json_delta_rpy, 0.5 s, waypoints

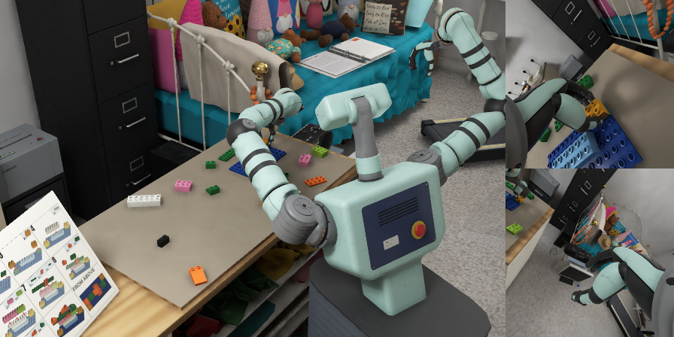R 391 -430 299, 0 1 -100, 100 0 0, 50, tips 13 8 104, 20 71 105, 5 71 105. L 659 -20 44, 0 -1 -100, -93 -36 0, 25, tips 12 -20 104, 21 -58 105, 5 -58 104. Base. Camera -896 1015 1092, 72 -46 -53, -54 -84 -1

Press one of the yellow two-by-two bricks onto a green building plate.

{"right": {"position": {"x": 1.4, "y": 13.3, "z": -6.0}, "rotation": {"roll": -0.2, "pitch": 0.3, "yaw": 0.0}, "thumb": {"thumb_x": 0.1, "thumb_y": 0.0, "thumb_z": 0.2}, "index": {"index_x": 0.0, "index_y": 0.1, "index_z": 0.2}, "middle": {"middle_x": 0.0, "middle_y": 1.4, "middle_z": 0.2}}, "left": {"position": {"x": 0.0, "y": 0.0, "z": -2.0}, "rotation": {"roll": 0.1, "pitch": 0.4, "yaw": -0.2}, "grip": 0.15, "thumb": {"thumb_x": 0.5, "thumb_y": -2.5, "thumb_z": -0.5}, "index": {"index_x": -0.1, "index_y": 0.9, "index_z": -0.5}, "middle": {"middle_x": 0.0, "middle_y": 0.9, "middle_z": -0.5}}, "base": {"forward": 0.1, "left": 0.1, "turn_left": 0.0}}
